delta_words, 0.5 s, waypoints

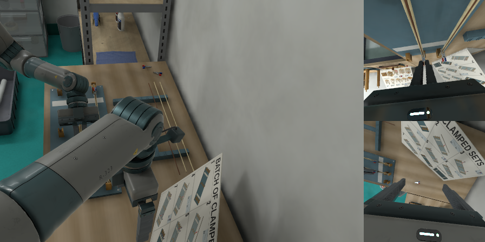R -25 615 357, 0 100 0, 41 0 -91, 128. L -211 837 657, 25 50 -83, 96 0 29, 9. Base. Camera 917, 9 69 72, 99 -14 0

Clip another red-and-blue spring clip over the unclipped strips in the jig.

R right 0 L left 1 down 2 away 2 tipaway 0 close 2 B500500500
